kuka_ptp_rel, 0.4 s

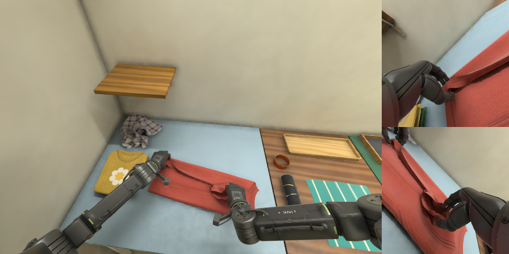R joints 53 39 -113 113 -13 -74 110, 415 -114 40, 24 1 -97, 97 4 24, 28, tips 13 19 104, 17 60 105, 3 59 105, -11 59 102, -24 60 92. L joints 13 27 -36 87 -2 -31 38, 553 159 26, 31 -7 -95, -93 19 -32, 28, tips 13 -19 104, 17 -60 106, 3 -60 105, -11 -59 102, -24 -60 92. Torso joints 838. Base. Camera 134 7 709, 69 6 -72, 9 -100 0

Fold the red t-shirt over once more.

R: PTP_REL {A1 1.97, A2 0.62, A3 0.28, A4 1.99, A5 8.41, A6 2.16, A7 -4.42}
R: GRIP(26.1)
R: SET_index({index_x -0.3, index_y -1.0, index_z 0.0})
R: SET_middle({middle_x 0.1, middle_y -1.1, middle_z -0.1})
L: PTP_REL {A1 4.39, A2 3.27, A3 -4.75, A4 1.94, A5 10.30, A6 -9.23, A7 -2.45}
L: GRIP(26.4)
L: SET_index({index_x 0.0, index_y 1.0, index_z 0.0})
